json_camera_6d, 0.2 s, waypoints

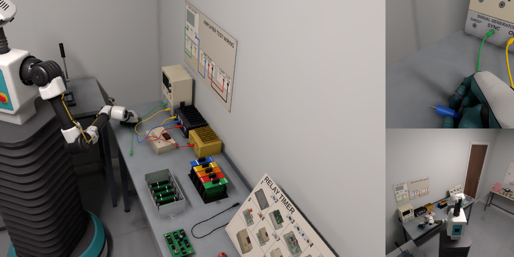R -379 -35 2115, -37 49 79, 72 -39 57, 6, tips 18 32 105, 18 62 106, 6 44 73, -10 40 65, -22 39 58. Base. Camera 1207, 3 -81 -58
{"arm": {"position": [-0.379, -0.035, 2.115], "rotation": [-0.585, -0.784, 0.209, 0.723, -0.388, 0.571], "gripper": 0.006, "thumb": [0.018, 0.032, 0.105], "index": [0.018, 0.062, 0.106], "middle": [0.006, 0.044, 0.073], "ring": [-0.010, 0.040, 0.065], "little": [-0.022, 0.039, 0.058]}, "base": [0.000, 0.000, 0.000]}

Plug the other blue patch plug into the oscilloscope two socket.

{"arm": {"position": [-0.380, -0.032, 2.115], "rotation": [-0.583, -0.784, 0.213, 0.724, -0.383, 0.574], "gripper": 0.000, "thumb": [0.018, 0.038, 0.103], "index": [0.019, 0.057, 0.105], "middle": [0.007, 0.044, 0.070], "ring": [-0.010, 0.040, 0.062], "little": [-0.020, 0.039, 0.056]}, "base": [0.000, 0.000, 0.000]}
